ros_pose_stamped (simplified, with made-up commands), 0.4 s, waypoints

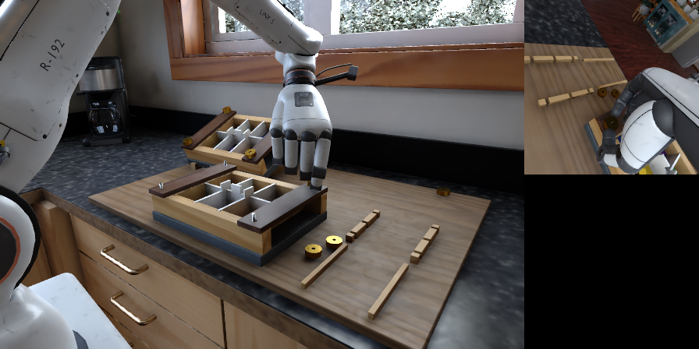R 585 2 87, 0 1 -100, -72 -69 -1, 14, tips 25 42 154, 25 92 156, 8 62 105, -14 57 94, -31 56 84. Base. Camera 76 -392 334, 65 68 -33, 72 -70 -3
pose: {position: {x: 0.5852, y: 0.0022, z: 0.0872}, orientation: {x: -0.920, y: 0.392, z: 0.003, w: 0.005}}
gripper: {position: 0.0141}
thumb: {thumb_x: 0.0245, thumb_y: 0.0417, thumb_z: 0.1542}
index: {index_x: 0.0246, index_y: 0.0923, index_z: 0.1564}
middle: {middle_x: 0.0084, middle_y: 0.0619, middle_z: 0.1048}
ring: {ring_x: -0.0140, ring_y: 0.0572, ring_z: 0.0937}
little: {little_x: -0.0307, little_y: 0.0557, little_z: 0.0840}
base: {forward: 0.0000, left: 0.0000, turn_left: 0.000}

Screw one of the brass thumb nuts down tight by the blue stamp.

pose: {position: {x: 0.5841, y: 0.0001, z: 0.0879}, orientation: {x: -1.000, y: 0.014, z: -0.001, w: 0.002}}
gripper: {position: 0.0140}
thumb: {thumb_x: 0.0243, thumb_y: 0.0410, thumb_z: 0.1542}
index: {index_x: 0.0245, index_y: 0.0918, index_z: 0.1562}
middle: {middle_x: 0.0083, middle_y: 0.0622, middle_z: 0.1052}
ring: {ring_x: -0.0141, ring_y: 0.0573, ring_z: 0.0933}
little: {little_x: -0.0305, little_y: 0.0555, little_z: 0.0843}
base: {forward: -0.0001, left: -0.0002, turn_left: 0.000}
